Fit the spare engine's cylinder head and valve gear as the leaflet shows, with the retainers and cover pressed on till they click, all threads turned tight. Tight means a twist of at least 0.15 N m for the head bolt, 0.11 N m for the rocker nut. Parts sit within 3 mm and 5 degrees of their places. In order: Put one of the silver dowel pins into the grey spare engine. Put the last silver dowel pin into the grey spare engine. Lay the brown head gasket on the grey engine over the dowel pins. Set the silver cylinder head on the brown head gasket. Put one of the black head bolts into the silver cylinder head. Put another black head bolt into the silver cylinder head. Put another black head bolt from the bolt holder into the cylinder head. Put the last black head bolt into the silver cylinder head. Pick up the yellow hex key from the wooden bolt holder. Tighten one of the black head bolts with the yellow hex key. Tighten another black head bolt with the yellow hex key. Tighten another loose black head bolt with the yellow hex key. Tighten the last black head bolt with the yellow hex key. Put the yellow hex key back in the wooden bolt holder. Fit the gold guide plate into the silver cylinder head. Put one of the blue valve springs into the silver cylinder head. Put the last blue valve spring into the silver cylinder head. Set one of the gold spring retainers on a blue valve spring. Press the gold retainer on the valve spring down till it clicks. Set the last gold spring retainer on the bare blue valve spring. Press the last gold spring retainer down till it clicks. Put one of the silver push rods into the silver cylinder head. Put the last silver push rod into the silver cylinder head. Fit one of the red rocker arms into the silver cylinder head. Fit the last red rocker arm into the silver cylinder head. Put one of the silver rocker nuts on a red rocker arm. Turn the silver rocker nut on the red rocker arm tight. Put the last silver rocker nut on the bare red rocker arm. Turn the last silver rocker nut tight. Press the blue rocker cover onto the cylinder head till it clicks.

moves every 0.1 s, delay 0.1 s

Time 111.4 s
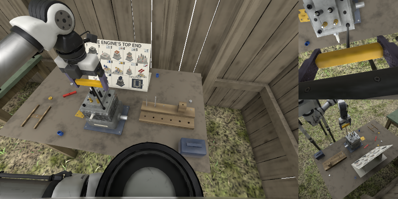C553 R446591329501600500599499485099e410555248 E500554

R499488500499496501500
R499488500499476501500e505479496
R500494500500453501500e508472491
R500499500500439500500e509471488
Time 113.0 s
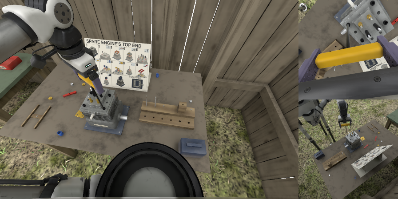C553 R445588329500600500409500542099e415540244 E500554

R500500500500436500500e499502500
R501500500500436500500e500499500
R500500500499435500500e500499500
R500499500499435500500e500500500
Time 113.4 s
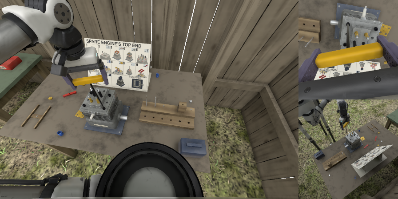C553 R446588329500600500410500457099e415540244 E500554

R500500500500436500500e500500499
R500500500500436500500e500500499
R500500499500435500500e500500499
R500500500500435500500e500501500
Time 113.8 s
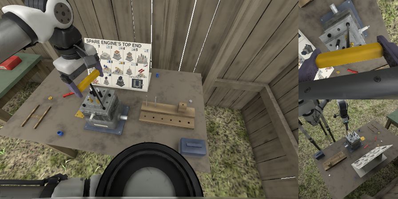C553 R446588329500600500476500403099e415540244 E500554

R500500500499440500500e501498500
R500500500500460500500
R500499500500483500500e500499500
hold
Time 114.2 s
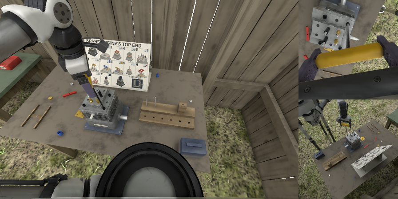C553 R445588328500600500543500410099e415539243 E500554

hold
hold
R500503500500500500500
R500506500
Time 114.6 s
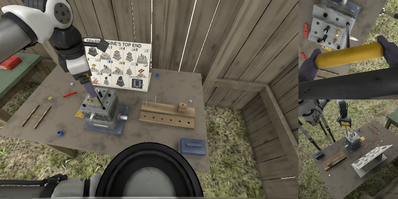C553 R445588329500600500544500410099e415540244 E500554

R500509500
R500509500500504500500
R500506500500524500500
R499502500500547500500
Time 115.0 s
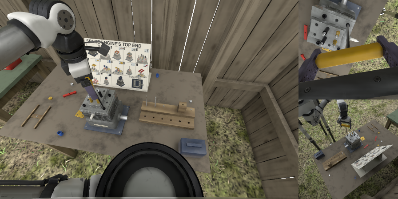C553 R446591329500600500533500406099e414542244 E500554

R499502500500561500500
R499502500500565500500e493521506
R500502500500565500500e496513504
R500502500500565500500e500500499
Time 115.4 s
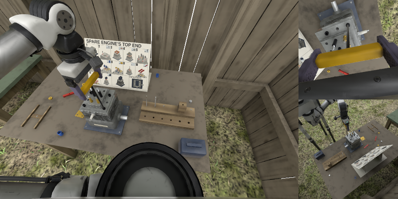C553 R445591329500600500451500413099e411550246 E500554

R500502500500565500500e500501500
R500502499500565500500e500500499
R500502499500565500500e498506500
R500502499499565500500e500499500
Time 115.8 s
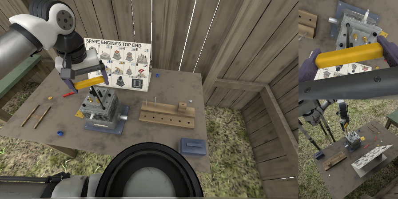C553 R445591329500600501401500483099e411550246 E500554

R500502499499565500500e500500501
R500502499499565500500e500499500
R499502499499565500500e501497500
R499502499499565500500e500501502
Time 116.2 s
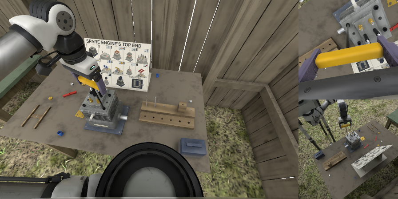C553 R446591329500600501425499566099e411550246 E500554

R499502499499565501500e500500501
R500502499499565501500e499503503
R499502499499565501500e501496500
R499502499499565501500e501498501
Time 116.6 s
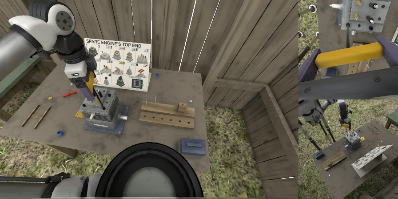C553 R446591329501600501503499600099e411551246 E500554

R499502499499565501500e501497500
R499502499499565501500e499502502
R499502499499565501500e500499501
R499502499500565501500e500501502
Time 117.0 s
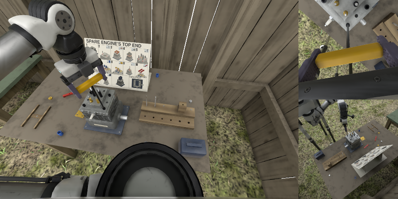C553 R446591329501600501580499560099e411551246 E500554

R499502499500565501500e500500501
R499502500500561501500
R499502500500540501500e498508504
R499502500500517501500
